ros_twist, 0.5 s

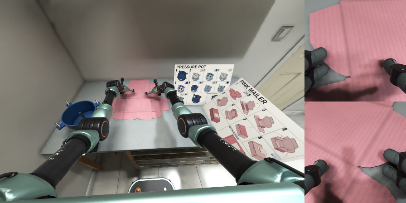R 783 -22 827, 60 47 -65, 55 -83 -9, 72, tips 0 -46 146, 12 44 147, -12 43 146. L 802 172 826, 64 -19 -75, -20 -98 7, 72, tips 0 45 145, 12 -44 146, -12 -43 146. Base. Head -3 48. Camera 129 -4 1422, 67 -3 -74, -5 -100 0

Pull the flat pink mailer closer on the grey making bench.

right_twist: {linear: {x: -0.011, y: 0.030, z: 0.010}, angular: {x: 0.00, y: 0.00, z: 0.00}}
right_gripper: {position: 0.074}
right_thumb: {thumb_x: 0.000, thumb_y: 0.000, thumb_z: 0.000}
right_index: {index_x: 0.000, index_y: 0.000, index_z: 0.000}
right_middle: {middle_x: 0.000, middle_y: 0.005, middle_z: 0.001}
left_twist: {linear: {x: -0.015, y: -0.026, z: 0.013}, angular: {x: 0.00, y: 0.00, z: 0.00}}
left_gripper: {position: 0.073}
left_thumb: {thumb_x: 0.000, thumb_y: 0.000, thumb_z: 0.000}
left_index: {index_x: 0.000, index_y: 0.000, index_z: 0.000}
left_middle: {middle_x: 0.000, middle_y: -0.003, middle_z: 0.003}
cmd_vel: {linear: {x: 0.000, y: 0.000}, angular: {z: 0.000}}
head: {pan: 0.00, tilt: 0.00}
